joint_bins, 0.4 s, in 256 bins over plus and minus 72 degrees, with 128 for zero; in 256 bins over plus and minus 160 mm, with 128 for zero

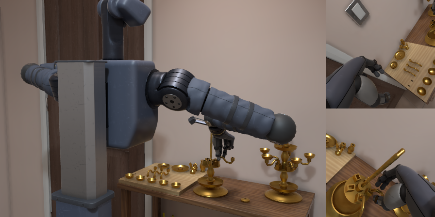R joints 39 64 -59 132 24 -74 72, 469 -243 166, 11 1 -99, 99 -8 11, 18, tips 15 30 125, 24 63 125, 6 64 125, -10 41 60, -22 40 55. L joints 111 71 -98 127 -95 62 -151, 460 220 343, 0 0 -100, -86 50 0, 47, tips 15 -16 124, 24 -78 126, 7 -77 125, -10 -40 66, -22 -39 59. Torso joints 726. Base. Camera -876 -654 529, 89 45 -12, 45 -89 0

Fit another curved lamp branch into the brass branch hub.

130 128 130 130 132 126 127 51 128 128 128 128 128 128 128 128 128 128 128 129 128 128 129 128 128 128 128 128 128 128 125 128 128 128 128 128 128 128 128 128 128 128 128 128 128 128 128 128 128 128
